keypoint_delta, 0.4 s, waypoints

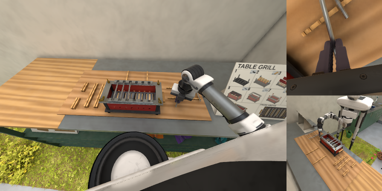R 209 479 324, 5 99 11, 91 0 -42, 7. Base. Head -16 53. Camera 534, 0 80 60, 100 0 0

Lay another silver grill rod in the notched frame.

R427397496497501485487501497 E501500
